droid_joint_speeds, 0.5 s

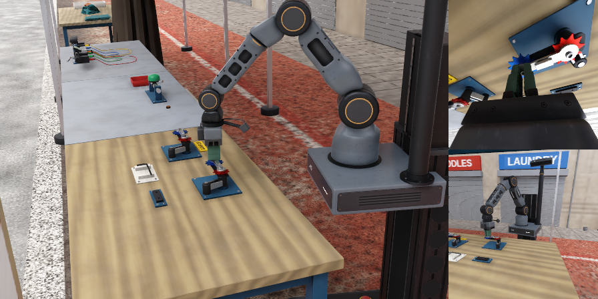R joints 14 30 110 0 40 169, 477 -106 80, 0 0 -100, 6 100 0, 8. Torso joints 524. Base. Camera 547 1387 698, -6 -93 -37, -100 8 -4

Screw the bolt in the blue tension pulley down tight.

[0.00, -0.02, 0.00, 0.00, 0.02, -0.16, 0.76, 0.000, 0.000, 0.000, 0.000]
